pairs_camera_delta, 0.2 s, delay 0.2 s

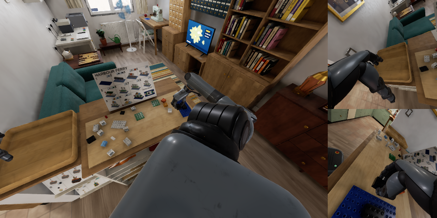R 109 -24 823, -1 63 77, -96 22 -19, 26, tips 17 26 123, 25 69 125, 6 69 125, -14 43 56. L -520 121 346, 0 63 78, 85 41 -34, 96, tips 17 13 122, 29 -106 123, 6 -107 125, -18 -107 121. Base. Head -58 51. Camera 707, 0 -63 -78

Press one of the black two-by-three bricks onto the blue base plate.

R: position x=+70 y=+9 z=-2 rotation rx=-0.3 ry=-2.1 rz=-3.0 grip=-15 thumb thumb_x=+2 thumb_y=+17 thumb_z=-5 index index_x=-1 index_y=-9 index_z=-2 middle middle_x=+0 middle_y=-8 middle_z=-3 ring ring_x=+0 ring_y=+0 ring_z=+0 | L: position x=+0 y=+0 z=+0
